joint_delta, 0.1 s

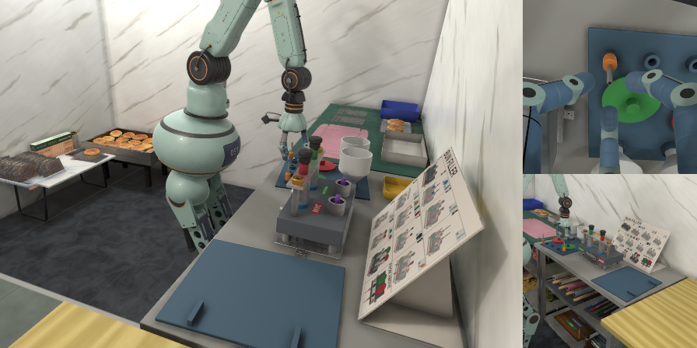R joints 12 22 135 3 19 -87, 330 -72 115, 0 0 -100, 30 95 0, 33, tips 0 -25 146, 21 12 146, -21 12 146. Torso joints 313. Base. Camera 605 -1171 543, -29 86 -41, 94 34 5

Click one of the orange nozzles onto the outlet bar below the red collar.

R500512499502489498501t500500500i500500500m500500500 B500500500
